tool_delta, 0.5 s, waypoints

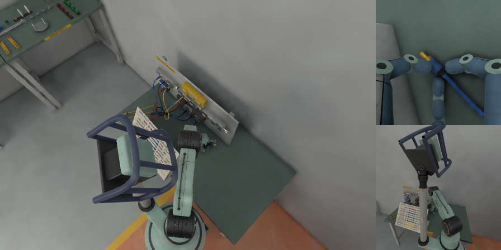R 126 1509 558, 58 82 -2, -81 58 9, 23, tips 0 -20 133, 17 10 132, -17 10 133. Base. Camera 2278, -2 90 43, 100 2 0

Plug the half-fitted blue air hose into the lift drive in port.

R498501509501500500490t500506500i496498501m504498500 B500500500
